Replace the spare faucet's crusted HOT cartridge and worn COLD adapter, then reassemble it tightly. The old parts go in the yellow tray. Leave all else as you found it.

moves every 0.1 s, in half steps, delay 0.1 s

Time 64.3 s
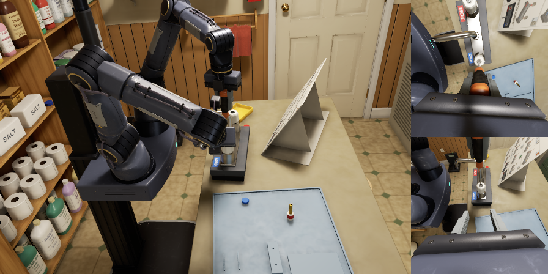C535 R497649455507571570599500490048e426575439 L504645501500600500581500442029e469578570

L497500501500622500500
L496498500500622500500
L496498500500624500500
L495498501500622500500
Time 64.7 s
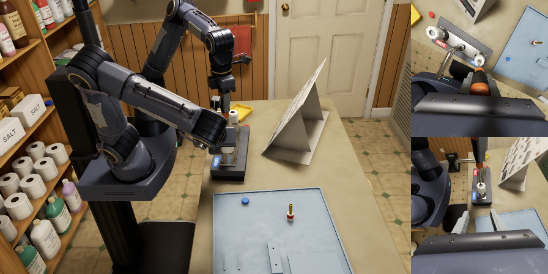C535 R497649455507571570599500490048e426575439 L504645500500600500507500400029e474581572

L496500502500614500500
L496506502500574500500
L496514502
hold
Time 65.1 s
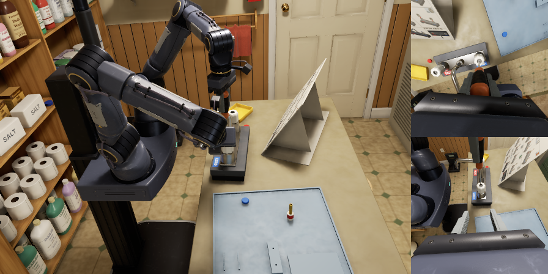C535 R497649455507571570599500490048e426575439 L504646500500600500446500416029e477583574

L498506503499500502500
hold
hold
L498506503500452500500
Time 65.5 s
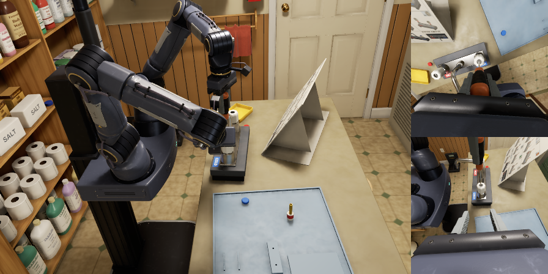C535 R497649455507571570599500490048e426575439 L504647500500600500445500416029e477583574

L498506503500406500500
L500506504500382500500
L501506503502382501500
L500504504501378503500
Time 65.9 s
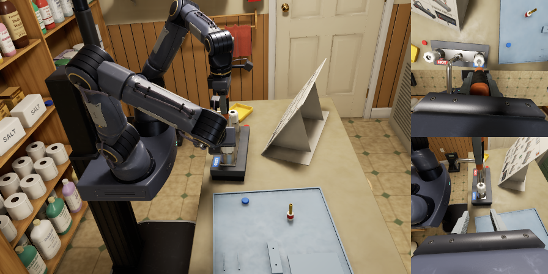C535 R497649455507571570599500490048e426575439 L504647500501600499503499400029e473581572

L500504504500378500500
L497504505500380500500
L497504505502378501500
L499504506502380501500
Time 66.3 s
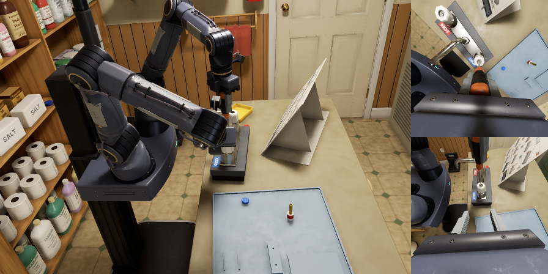C535 R497649455507571570599500490048e426575439 L504647501500600499577499436029e468578570

L497504505502380501500
L497504505502380501500
L497504505502378501500
L497504505502376501500
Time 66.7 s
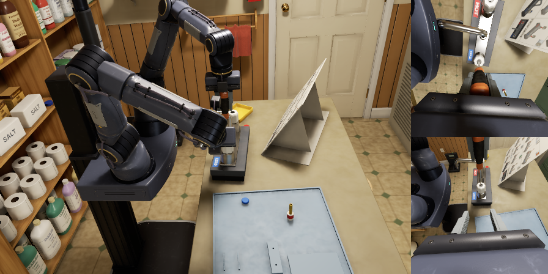C535 R497649455507571570599500490048e426575439 L504647501500600500599500513029e464576567

L495504504502378501500
L494504506500380500500
L494504506500378500500
L495504504502380501500
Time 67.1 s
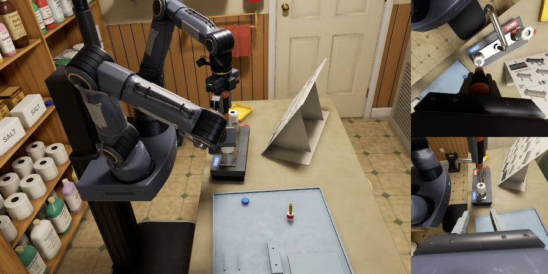C535 R497649455507571570599500490048e426575439 L504647501500600499557501582029e459574565

L496504502502378501500
L496504502502378501500
L495504501502376501500
L495504501502378501500
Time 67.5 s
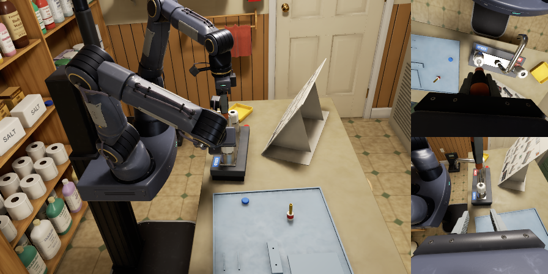C535 R497649455507571570599500490048e426575439 L504647501500600500476500597029e455573561

L495504501500380500500
L496504502500380500500
L496504502500386500500
L497504501502426501500
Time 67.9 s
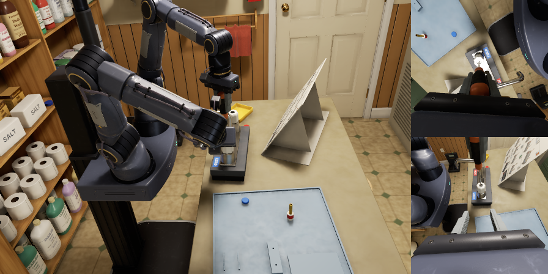C535 R497649455507571570599500490048e426575439 L503647501500600500412501548029e451572557

L498504503502468501500
L498504503
hold
L498500503
